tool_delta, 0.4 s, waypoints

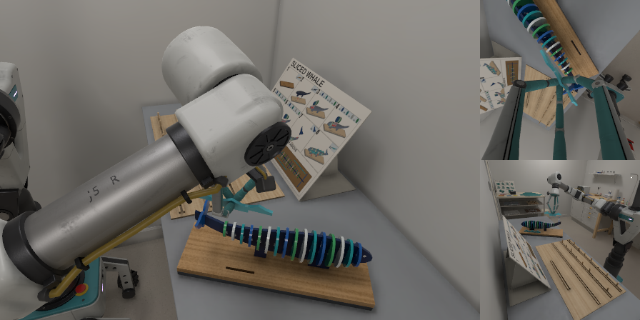R 5 378 399, 10 92 38, -96 18 -19, 2, tips 0 -7 198, 10 4 199, -4 1 198. Base. Camera 1429, 3 59 81, 100 -5 0

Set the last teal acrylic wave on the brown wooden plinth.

R577504537497496488498t500505498i488494495m510496496 B500500500
